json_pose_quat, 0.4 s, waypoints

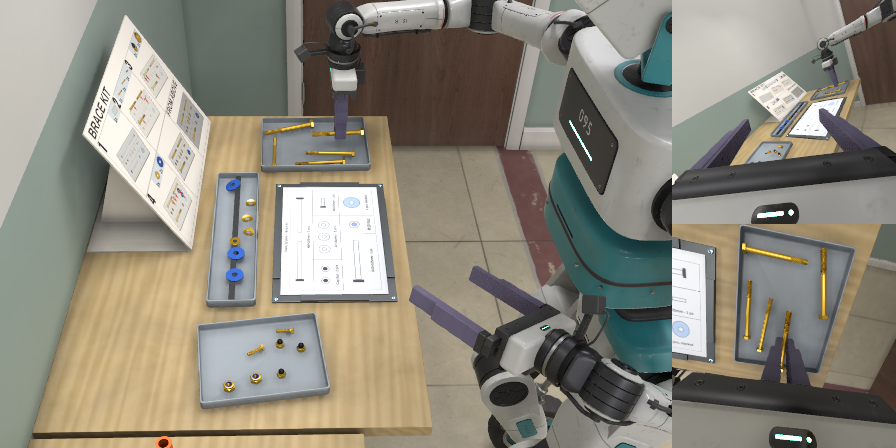R 451 -482 39, 1 0 -100, -2 -100 0, 9. L 364 163 214, 60 -80 -7, -77 -55 -33, 128. Camera 619 926 1017, -9 -75 -66, -100 10 2
{"right": {"position": [0.451, -0.482, 0.039], "rotation": [0.000, -1.000, 0.010, -0.003], "gripper": 0.009}, "left": {"position": [0.364, 0.163, 0.214], "rotation": [0.199, 0.592, -0.430, 0.652], "gripper": 0.128}}

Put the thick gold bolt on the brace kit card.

{"right": {"position": [0.451, -0.482, 0.059], "gripper": 0.000}}
